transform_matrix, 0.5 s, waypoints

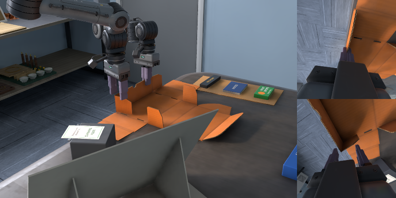R 441 -109 85, 0 0 -100, 97 -25 0, 56. L 422 82 61, 3 -9 -100, 100 0 3, 3. Base. Camera 1284 -1003 631, -56 71 -42, 79 61 -3
right matrix: 0.245 0.969 0.003 0.441 0.969 -0.245 0.005 -0.109 0.005 0.001 -1.000 0.085; gripper: 0.056
left matrix: -0.001 1.000 0.026 0.422 0.996 0.003 -0.087 0.082 -0.087 0.026 -0.996 0.061; gripper: 0.003
base: 0.000 0.000 0.000

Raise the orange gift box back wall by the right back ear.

right matrix: 0.575 0.817 0.044 0.489 0.817 -0.577 0.023 -0.112 0.044 0.023 -0.999 0.097
left matrix: -0.002 1.000 0.021 0.422 0.996 0.004 -0.085 0.082 -0.085 0.021 -0.996 0.061; gripper: 0.000
